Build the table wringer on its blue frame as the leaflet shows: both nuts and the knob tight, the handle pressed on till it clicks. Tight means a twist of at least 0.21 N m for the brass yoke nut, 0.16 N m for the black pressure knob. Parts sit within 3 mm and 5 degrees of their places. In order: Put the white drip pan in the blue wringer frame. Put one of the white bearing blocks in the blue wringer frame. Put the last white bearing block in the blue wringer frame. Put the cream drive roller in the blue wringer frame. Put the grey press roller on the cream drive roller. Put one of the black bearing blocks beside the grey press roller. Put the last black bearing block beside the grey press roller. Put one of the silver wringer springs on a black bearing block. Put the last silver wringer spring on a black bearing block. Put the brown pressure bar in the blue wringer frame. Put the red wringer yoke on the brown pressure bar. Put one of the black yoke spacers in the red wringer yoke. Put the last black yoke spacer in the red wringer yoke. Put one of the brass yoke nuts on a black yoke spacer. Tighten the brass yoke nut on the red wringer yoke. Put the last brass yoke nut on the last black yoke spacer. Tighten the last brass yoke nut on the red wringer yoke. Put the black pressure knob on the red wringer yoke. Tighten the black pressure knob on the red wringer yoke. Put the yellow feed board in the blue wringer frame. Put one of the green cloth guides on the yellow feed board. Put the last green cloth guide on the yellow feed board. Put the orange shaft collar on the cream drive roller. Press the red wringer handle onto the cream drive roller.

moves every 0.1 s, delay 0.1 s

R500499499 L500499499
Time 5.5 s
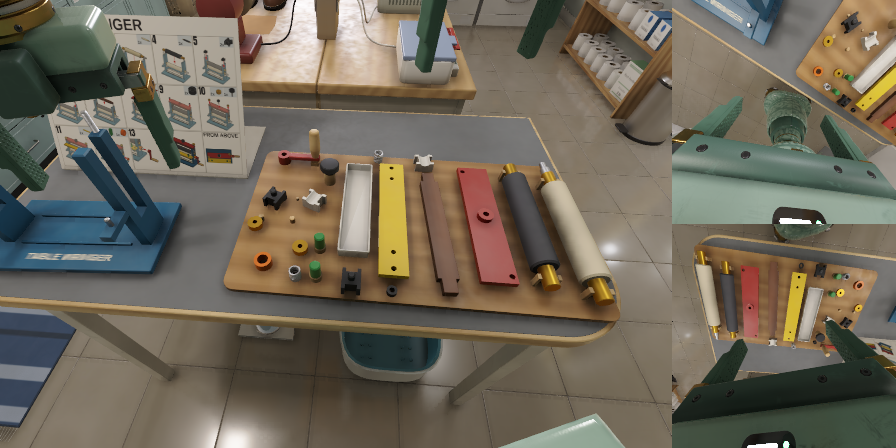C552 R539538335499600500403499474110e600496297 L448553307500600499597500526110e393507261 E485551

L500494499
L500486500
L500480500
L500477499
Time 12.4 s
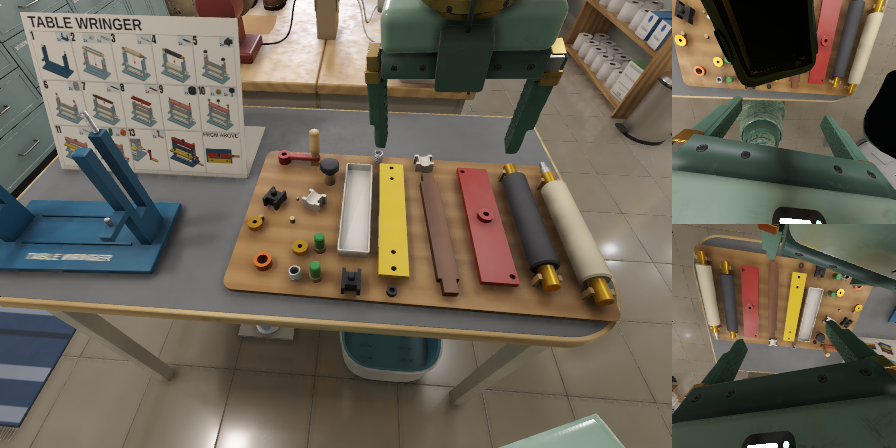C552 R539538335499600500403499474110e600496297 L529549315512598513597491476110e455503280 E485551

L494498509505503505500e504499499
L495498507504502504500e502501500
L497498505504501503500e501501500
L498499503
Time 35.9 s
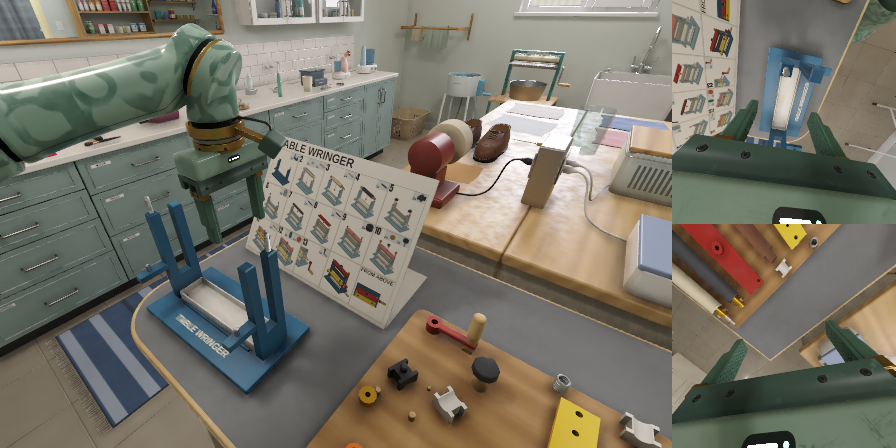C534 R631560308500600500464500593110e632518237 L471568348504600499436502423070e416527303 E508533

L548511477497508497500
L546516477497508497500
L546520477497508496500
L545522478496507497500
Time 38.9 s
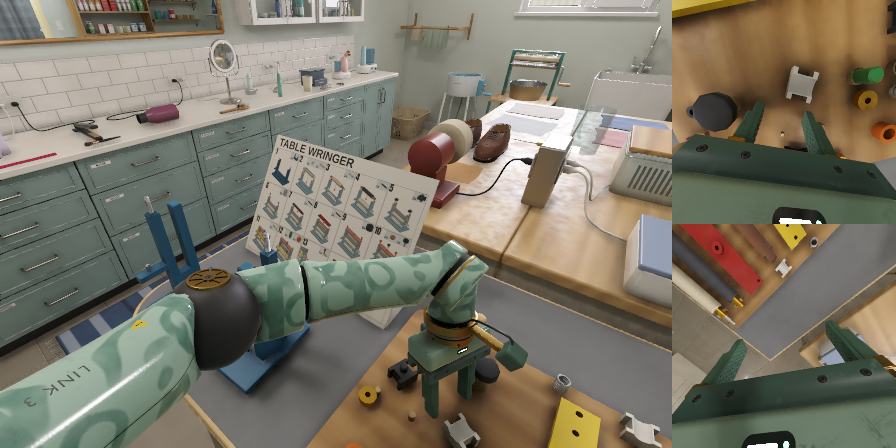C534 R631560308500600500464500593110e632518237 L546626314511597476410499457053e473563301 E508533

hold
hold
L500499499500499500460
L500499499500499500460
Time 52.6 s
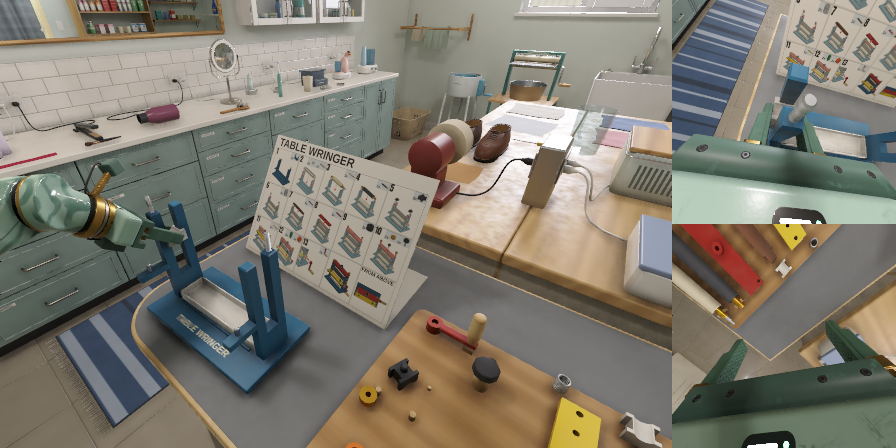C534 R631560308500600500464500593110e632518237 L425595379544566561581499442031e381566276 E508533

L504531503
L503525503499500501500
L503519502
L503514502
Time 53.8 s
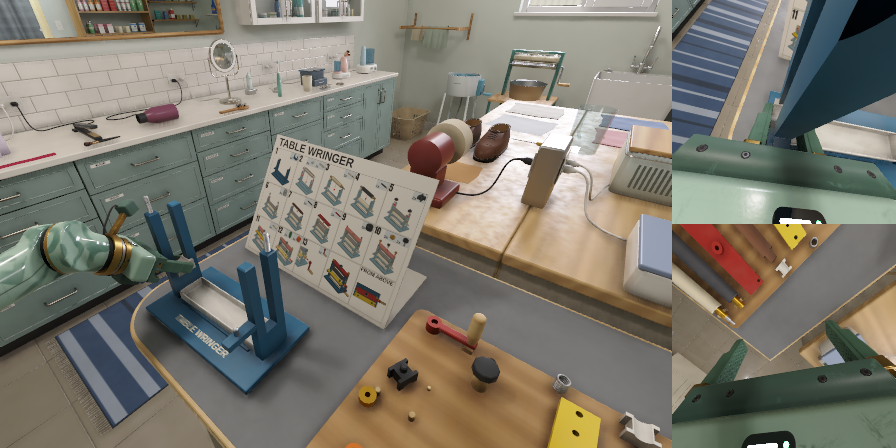C534 R631560308500600500464500593110e632518237 L425610378545565562581500441031e382571274 E508533

R500499500500500500460 L500500500500500500510
R500500500500500500460
R500500499500500500468
hold
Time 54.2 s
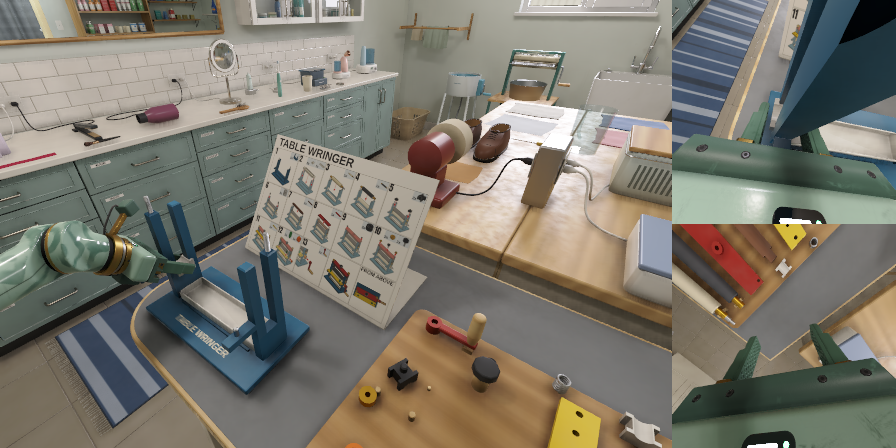C534 R631560308500600500464500593060e632518236 L425610378545565562581500441041e382571274 E508533

L500498499
R499504500501506499500 L496494493499501501500
R497510500501514497500 L491487486
R496515500501521496500 L487480480498500502500
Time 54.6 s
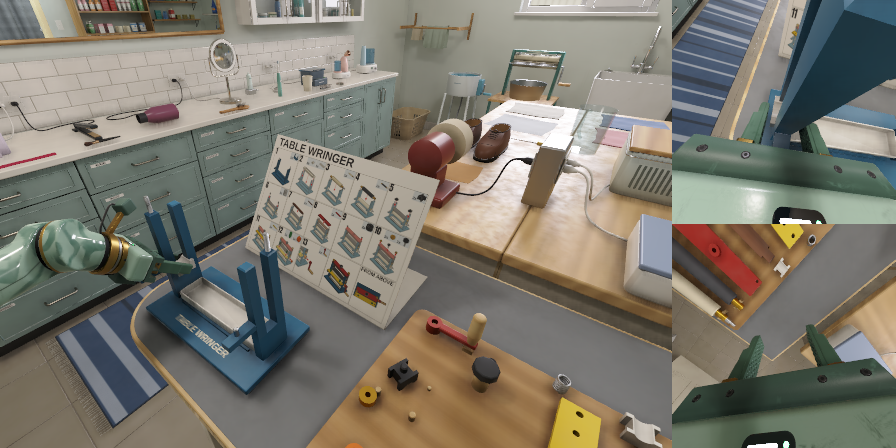C534 R631562308502600500473500596060e633519236 L423607375545566561581500441041e380569272 E508533

R495519500501526495500 L485475477495500503500
R495522499500530494500 L485472476491500506500
R495524499500533493500 L486469476486500510500
R494525499499534493500 L486466475483500512500
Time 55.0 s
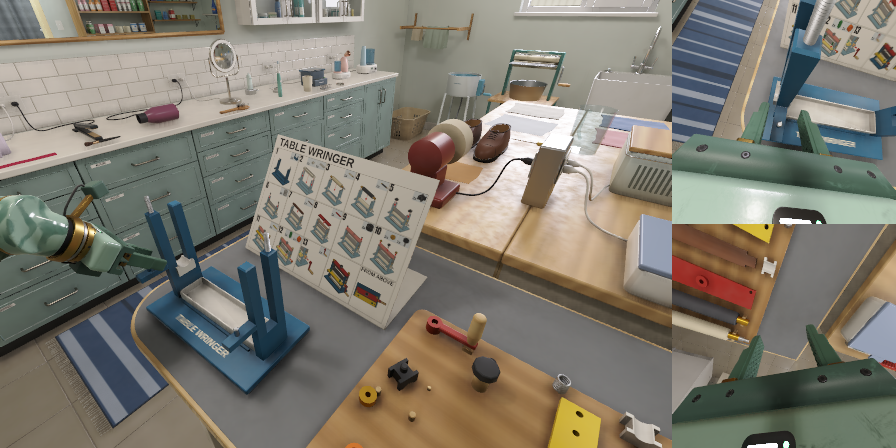C534 R629572308511599498519500598060e633523238 L417595365537577552581500441041e375559268 E508533

R494525499498535493500 L486463474481500513500
R493525498498535494500 L487461474480500513500
R493525498497534494500 L488460474480500514500
R493525498496534495500 L488460473481500514500
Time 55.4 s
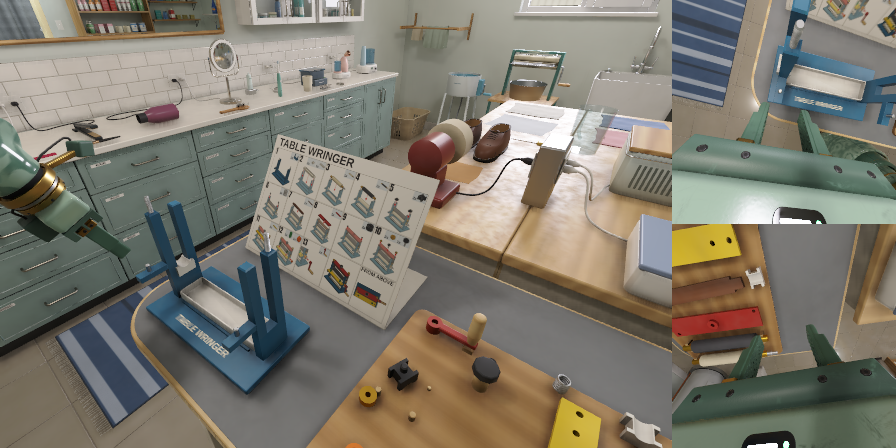C534 R626584308516598486566500575060e632526245 L411578354520594527581500441041e377549274 E508533

R492525497495535496500 L487459473481500514500
R492525497495535496500 L489462475482500512500e511464514
R491525498494534496500 L492467479485499510500e510461510
R490525497494534498500 L494478487490499507500
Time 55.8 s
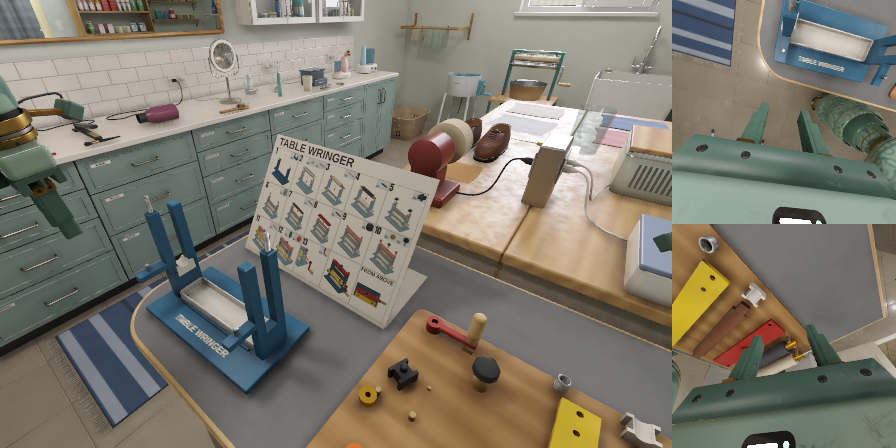C534 R622595307510595469595500530060e629531253 L406562343502600503581500441041e381534278 E508533

R490524498494534499500 L497491494
R489524498494534500500
R489524499494534500500
R490523499494532501500
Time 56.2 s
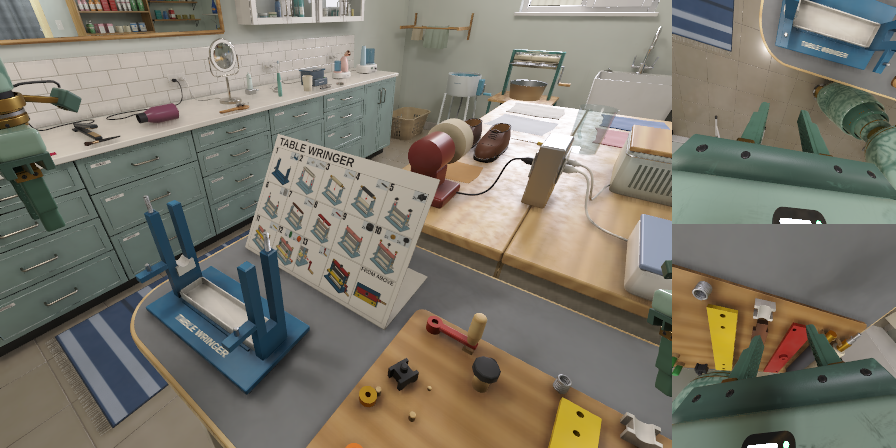C534 R617606306491591460597500477060e627540258 L405560342500600499581500441041e381532279 E508533

R491520499495528502500
R492517500497524502500
R494513500498519501500
R496507500498511501500 L500499500
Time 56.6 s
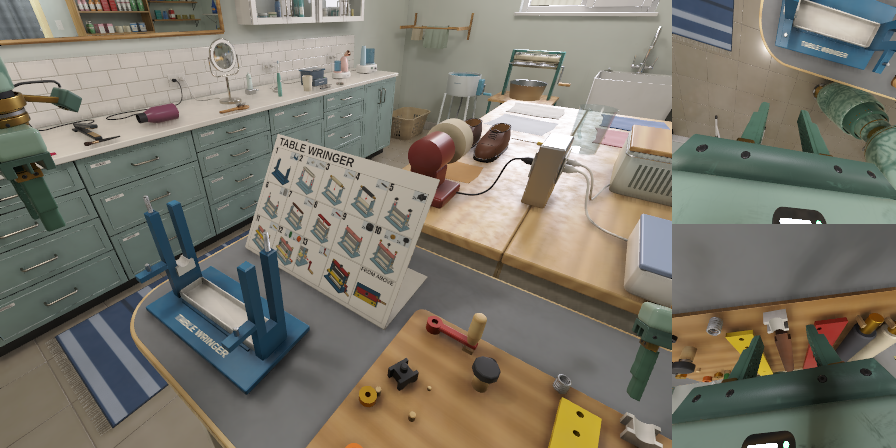C534 R614614306473588461582499443060e627547258 L405560342500600499581500441041e381532279 E508533

hold
hold
R500500499
hold
hold
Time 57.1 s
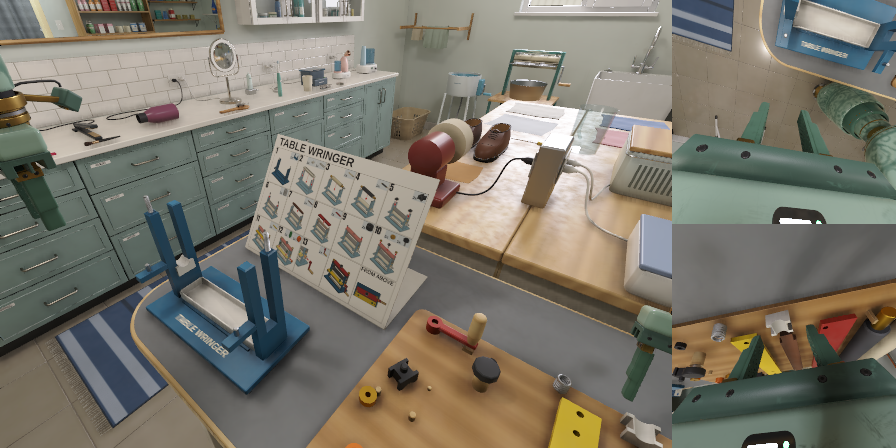C534 R613615306471587461580500440060e626548258 L405560342500600499581500441041e382532279 E508533

hold
R498509502501499500500
R497517504
R498518503500499500500
R499516502
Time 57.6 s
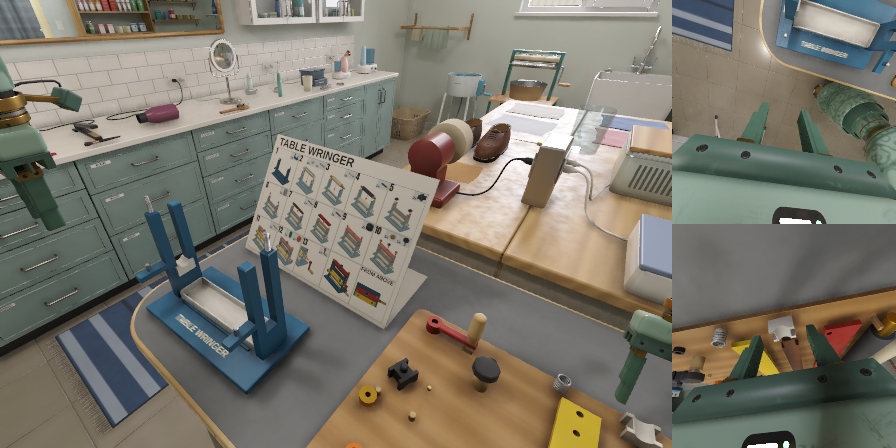C534 R613620308471588461581500441060e625551260 L405560342500600499581500441041e382532279 E508533

R499513501
R500509500
R500504499
R500501499
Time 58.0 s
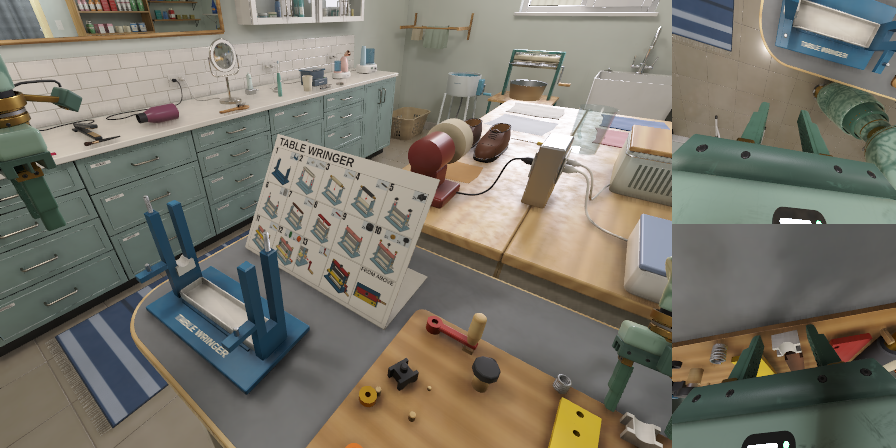C534 R613625308472587461581500441060e624553261 L405560342500600499581500441041e382532279 E508533

hold
hold
R500500500500500500460
R500500500500500500460
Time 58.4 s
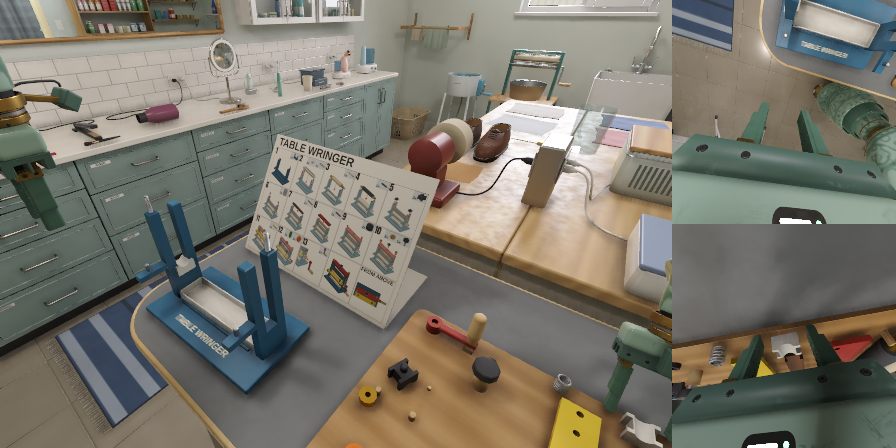C534 R613625308472588461581500441043e624553261 L405560342500600499581500441041e382532279 E508533

R500499499500500500460
R500499499501500500490
R500500500501500500490
R500500500500500500490
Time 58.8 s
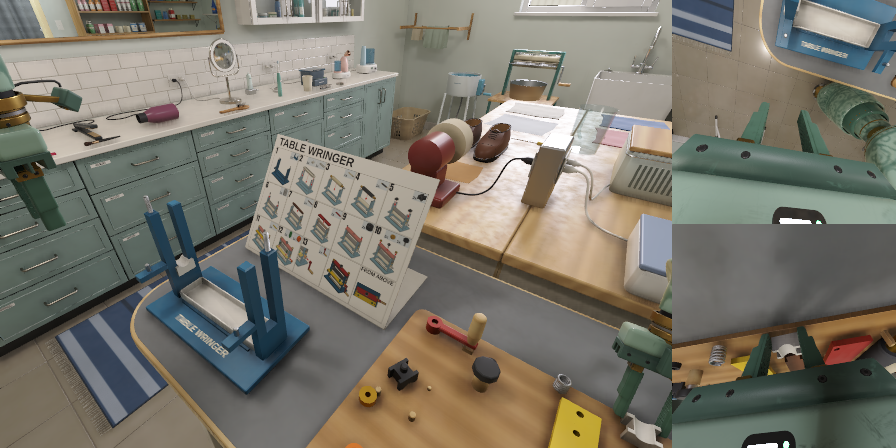C534 R613625308472588461581500441037e624553261 L405560342500600499581500441041e382532279 E508533

hold
hold
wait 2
R496486500500502500500
R491472502500504500500
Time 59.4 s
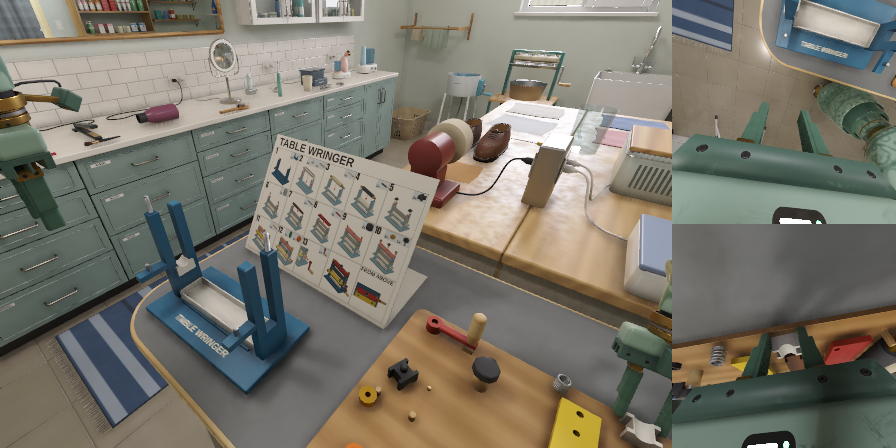C534 R612624308471588461581500441037e624552260 L405560342500600499581500441041e381532279 E508533

R477467505500507500500
R462468508500511501500
R455471510500512501500
R453474511500512500500
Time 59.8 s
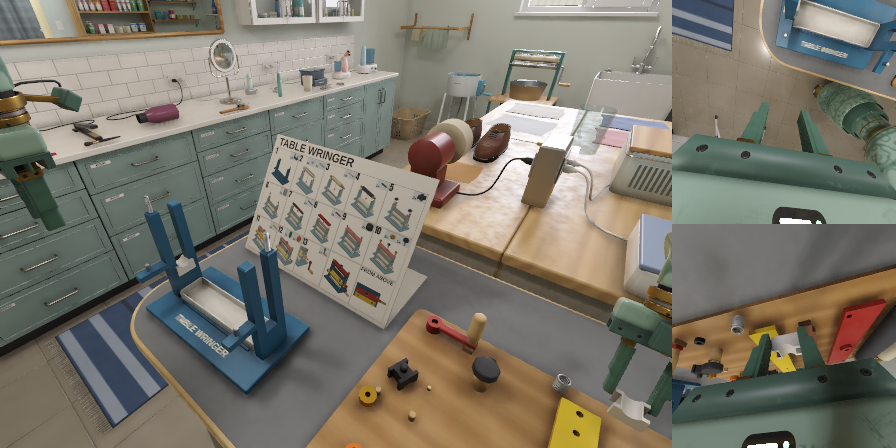C534 R600610311467588466572500431037e626548259 L405560342500600499581500441041e382532279 E508533

R452475511500513500500e495494507
R452475511500513501500
R451475510500512501500
R451475509500512501500
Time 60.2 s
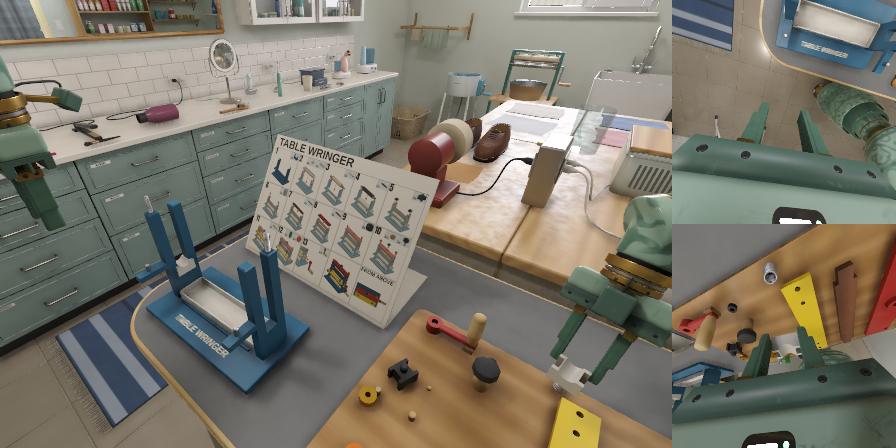C534 R579600316461588472558500418037e623546263 L405560342500600499581500441041e382532279 E508533

R452475506500512501500
R452474502500512501500
R452474498501513501500
R452474494501513501500
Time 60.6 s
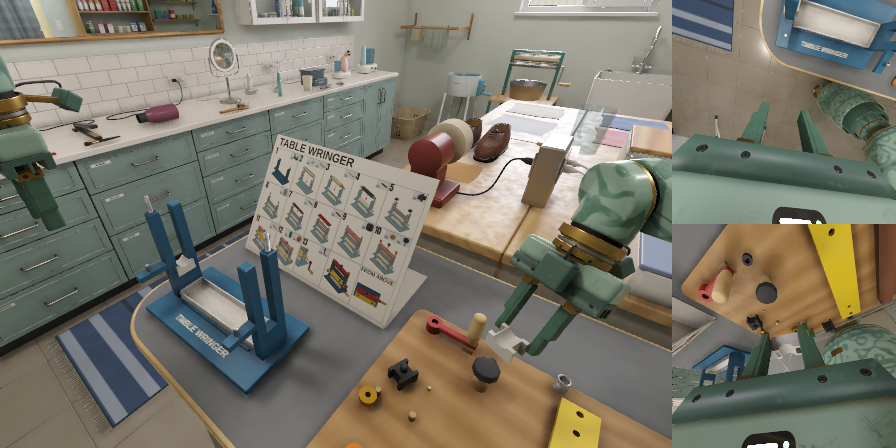C534 R557588318456588480542500409037e619545268 L405560342500600499581500441041e382532279 E508533

R453474491500512501500
R454474489500512501500
R455474485500512501500
R456474482500512500500
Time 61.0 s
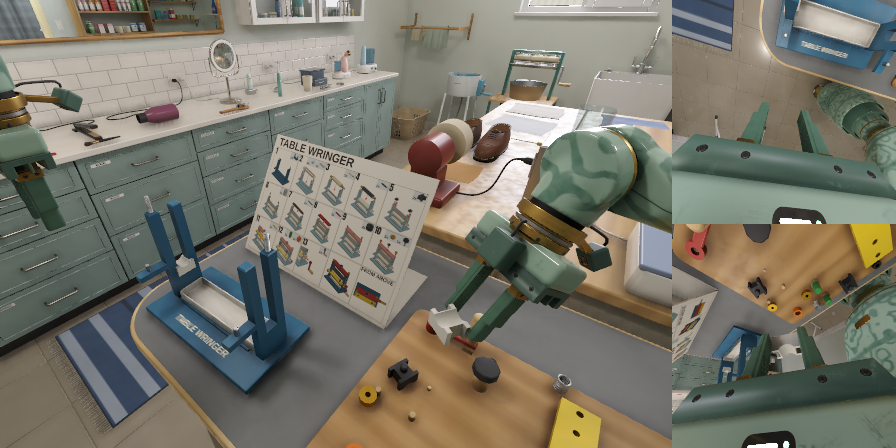C534 R536577314453588489524501403037e614543272 L405560342500600499581500441041e382532279 E508533

R457475480500512500500
R457475479500512501500
R458475477500512501500
R461476475500512501500e480484512
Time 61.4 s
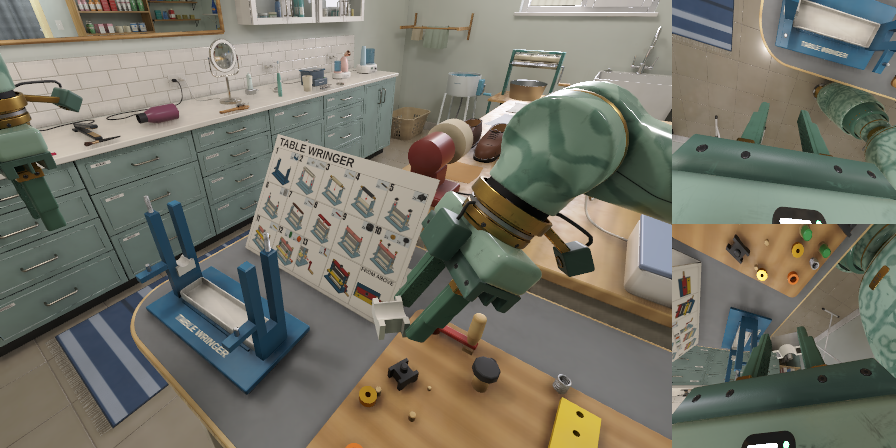C534 R517566305452588498505501400037e606538278 L405560342500600499581500441041e382532279 E508533

R465479476500511501500
R471483479499509501500
R484490488499505501500
hold
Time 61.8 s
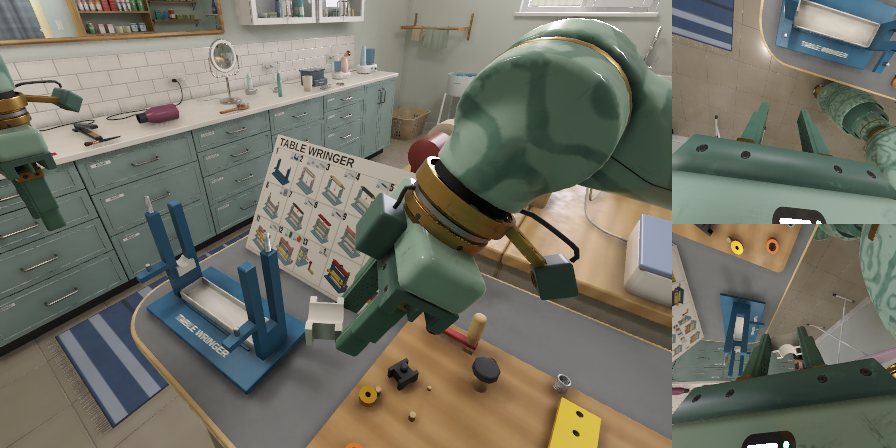C534 R503558295452588505490500400037e598532282 L405560342500600499581500441041e382532279 E508533

hold
hold
hold
hold
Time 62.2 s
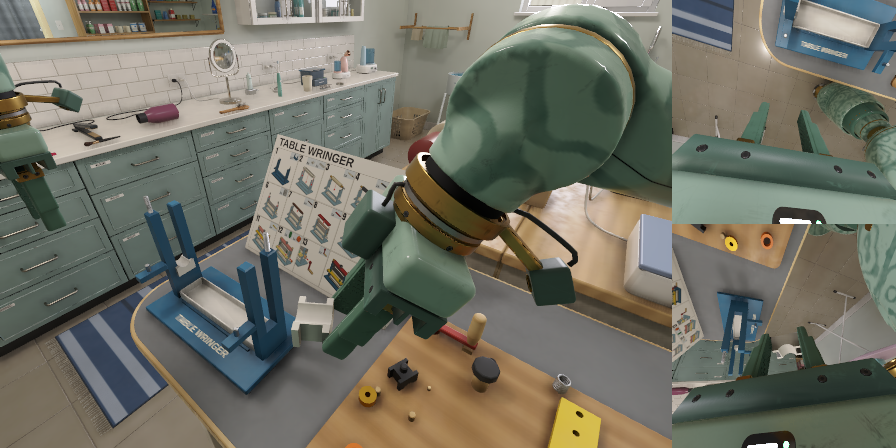C534 R503558295451587505490500401037e598532282 L405560342500600499581500441041e382532279 E508533

B501503497
R500499499 B505512489
B510523478
B515533468
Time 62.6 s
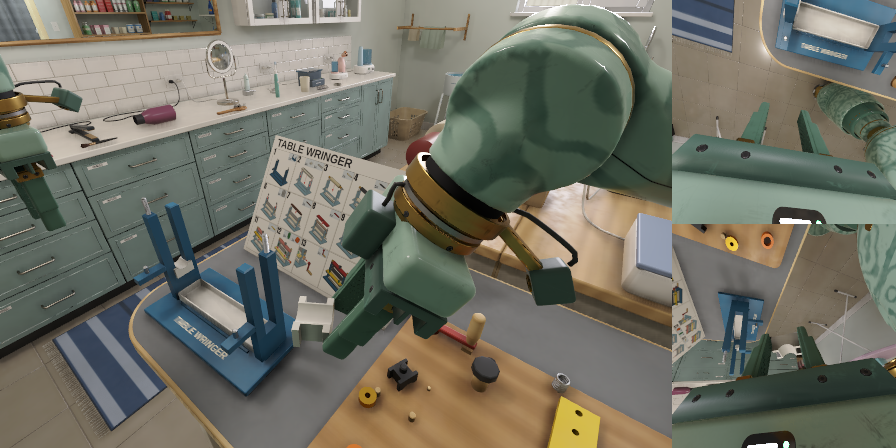C534 R502558295451587505490500401037e596532283 L405560342499600499581500441041e380532282 E508533

B519541461
B522546456
B522548454
B521546456
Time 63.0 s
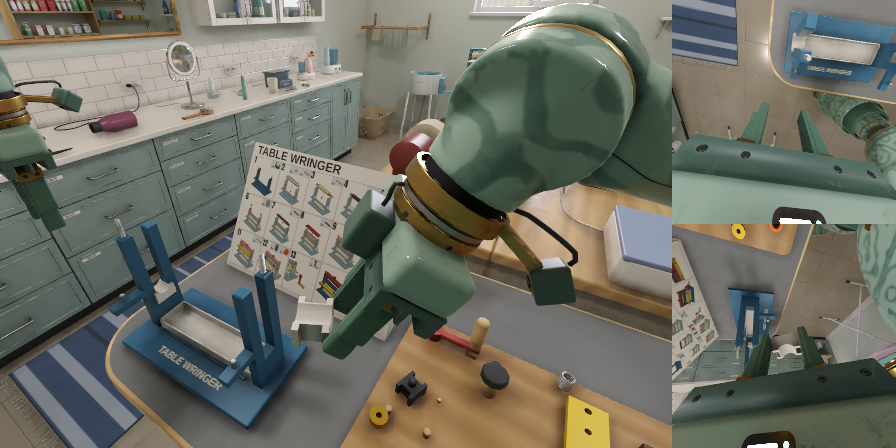C534 R503558295451587505490500401037e597532282 L405560342500600499581500441041e380532283 E508533

B519541461
B515533469
B509522480
B504510491
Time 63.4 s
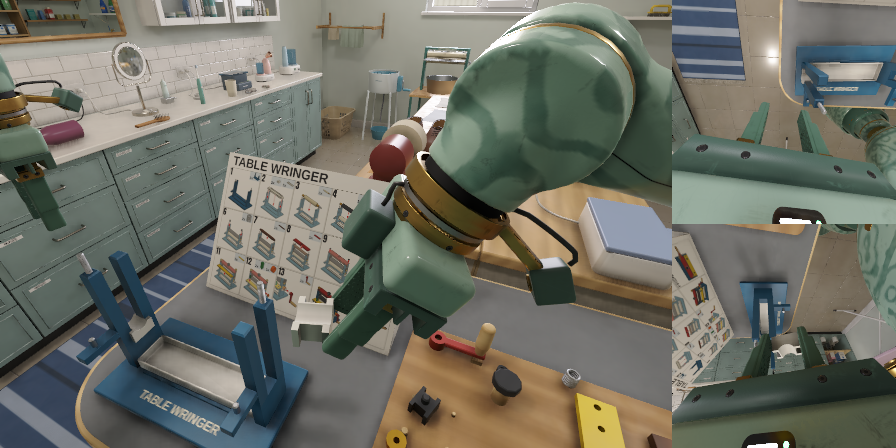C534 R503558295452587505490500401037e598532282 L405561342500600499581499441041e382532279 E508533

B502508493
B502516486
B504528477
B506538469
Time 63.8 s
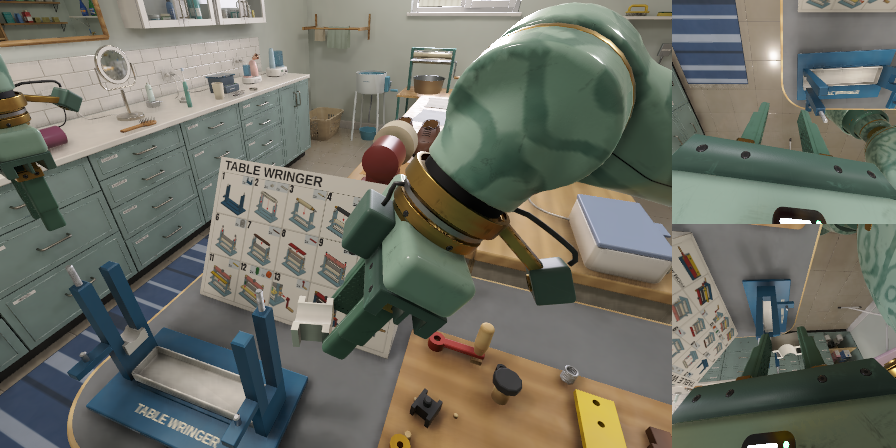C534 R502558295451587505490500401037e596532282 L405560342499600499581500441041e379532281 E508533

B507545462
B508549458
B509550456
B508548459
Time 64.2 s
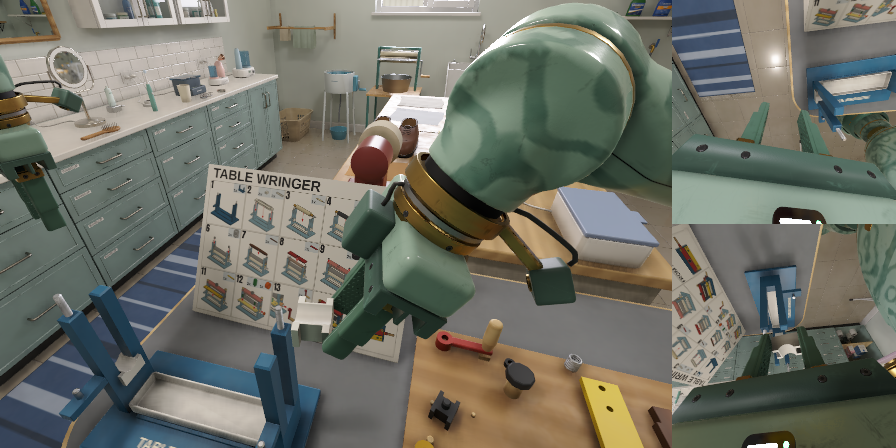C534 R503558295451587505490500401037e596532282 L405560342500600499581500441041e380532282 E508533

B507542465
B505533472
B503523481
L502498498 B502511491
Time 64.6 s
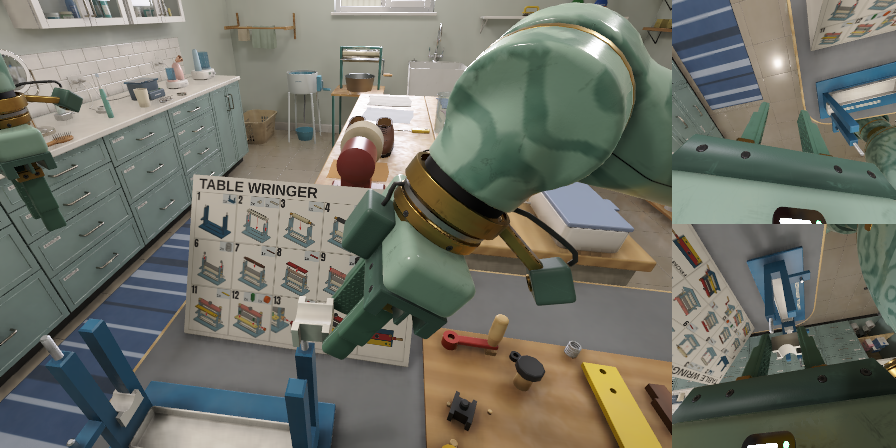C534 R503558295452587505490500401037e598532282 L405561342500600499581500441041e382532280 E508533

hold
hold
hold
hold
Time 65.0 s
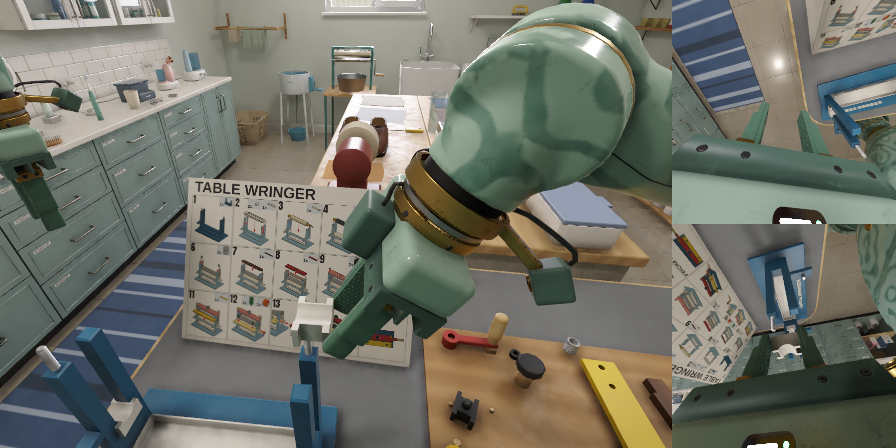C534 R503558295451587505490500401037e597532282 L405560342500600499581500441041e381532279 E508533

hold
hold
E502501
E515515
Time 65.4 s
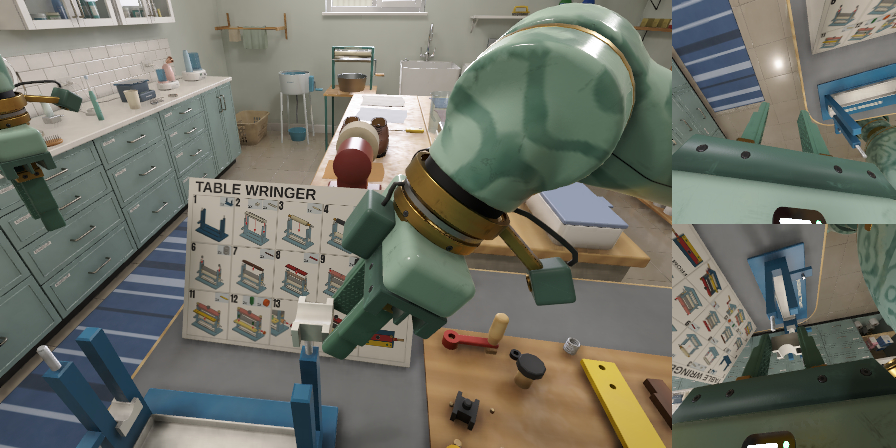C534 R503558295451587505490500401037e598532282 L405560342500600499581500441041e381532279 E508533

E539537
E559557
E561559
E543541
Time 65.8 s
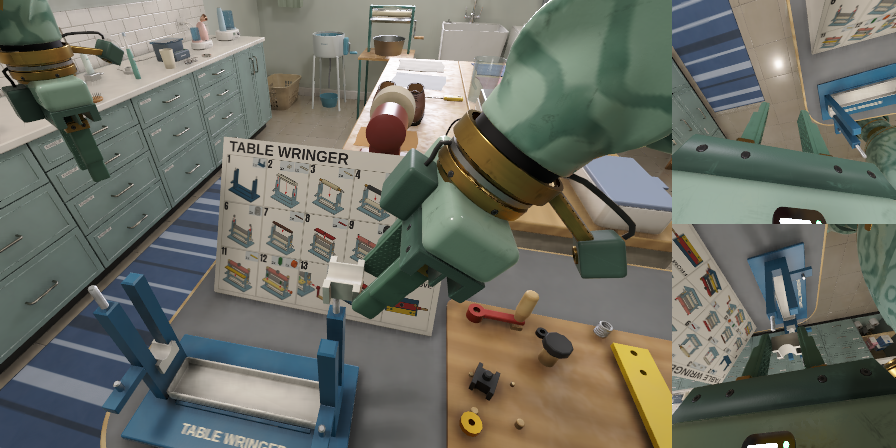C543 R514554295453587513473500404037e606528267 L426556358499600499570500429041e392528300 E518542

hold
hold
hold
hold
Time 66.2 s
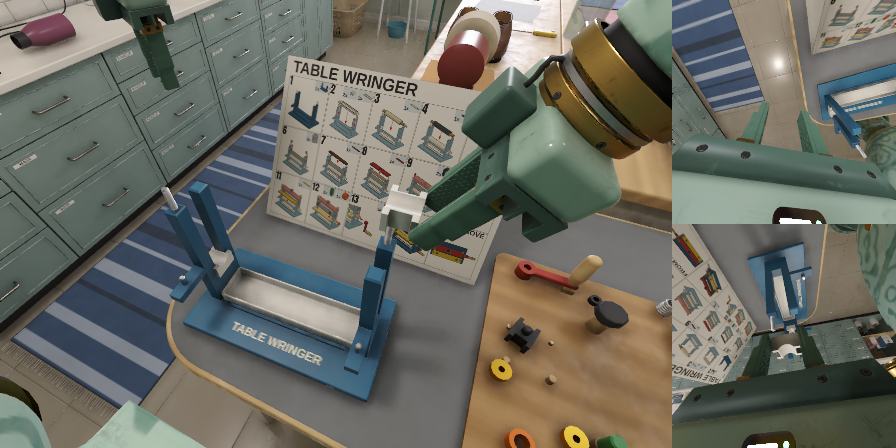C549 R522551295455587518463500407037e610526257 L441554367499600499562500421041e401526313 E525549

hold
hold
R496507500
R492516500
R493521500
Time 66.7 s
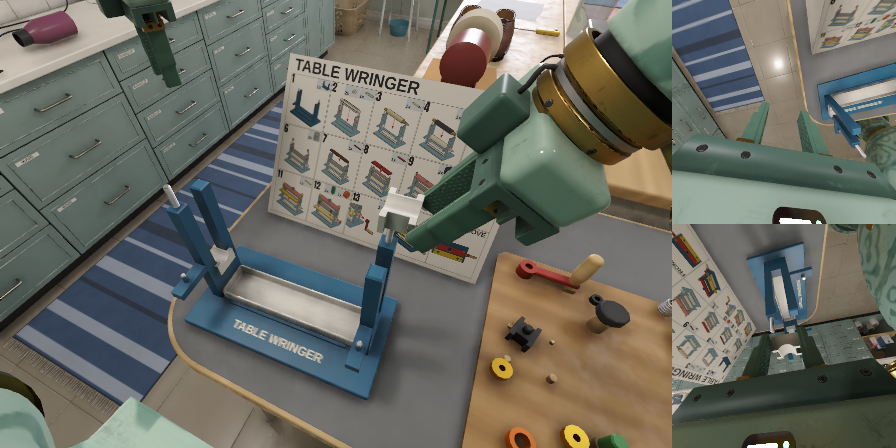C549 R520555295455587518462500407037e609528258 L441554367499600499562500421041e401525313 E525549

R496521499
R499519499
R500515499
R500508499
